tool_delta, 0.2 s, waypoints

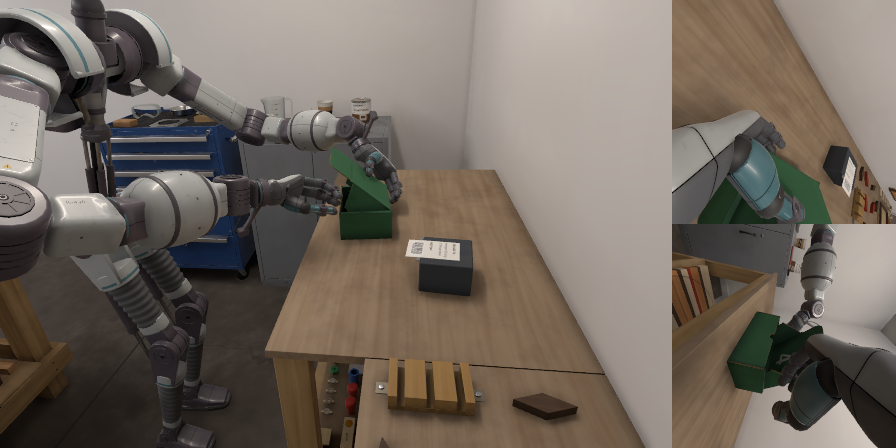R -35 431 965, 93 33 -12, 18 -15 97, 27, tips 22 34 153, 29 81 155, 6 81 155. L 111 460 1157, -8 19 -98, -69 -72 -8, 92, tips 22 -2 153, 30 -114 155, 5 -114 155. Base. Camera 559, -3 45 89, 100 6 0

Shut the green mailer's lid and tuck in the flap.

R491486493503534494505t499499500i500503500m500503500 L484497499506499527481t500485500i500509500m501506499 B500500500
